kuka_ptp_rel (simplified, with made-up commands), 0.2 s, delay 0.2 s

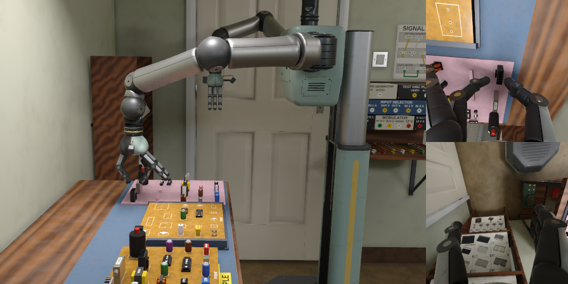R joints -17 118 15 128 -69 18 49, 391 -396 1022, 0 0 -100, 0 100 0, 126, tips 0 -75 145, 23 74 147, 0 74 147, -23 74 147. L joints 90 24 -114 58 -69 13 -54, 655 254 846, 0 0 -100, 100 1 0, 24, tips 0 22 145, 23 -103 129, 0 -20 146, -23 -103 129. Torso joints 746. Base. Camera 410 1599 1237, -1 -98 -19, -100 0 1

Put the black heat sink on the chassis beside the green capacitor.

R: PTP_REL {A1 0.01, A2 -0.06, A3 -0.08, A4 -0.10, A5 0.00, A6 -0.01, A7 -0.15}
L: PTP_REL {A1 -0.48, A2 -0.62, A3 -0.23, A4 -1.04, A5 0.33, A6 0.20, A7 -0.24}
L: GRIP(24.1)
